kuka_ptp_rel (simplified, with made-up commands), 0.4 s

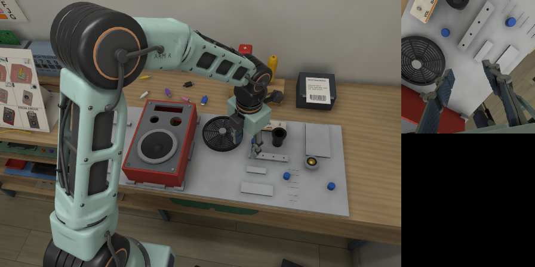R joints 14 30 -22 109 15 45 -4, 421 -246 122, -1 0 -100, -65 -76 0, 58. Torso joints 397. Base. Camera -47 -259 862, 55 17 -82, 17 -98 -9

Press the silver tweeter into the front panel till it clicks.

PTP_REL {A1 10.70, A2 9.04, A3 1.09, A4 -13.41, A5 1.83, A6 4.65, A7 -8.30}
